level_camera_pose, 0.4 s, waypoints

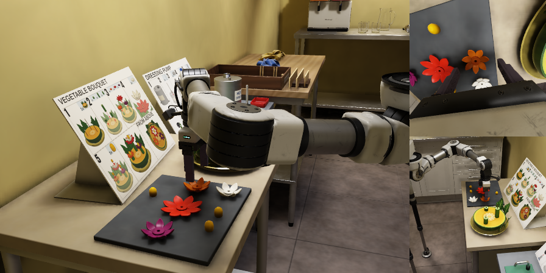R -28 425 927, 0 100 1, 36 -1 93, 86. Base. Camera 494, -1 34 94, 100 2 0
R493606482500600501536499593086 B500500500

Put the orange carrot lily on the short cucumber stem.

R492615481501600502536498593086
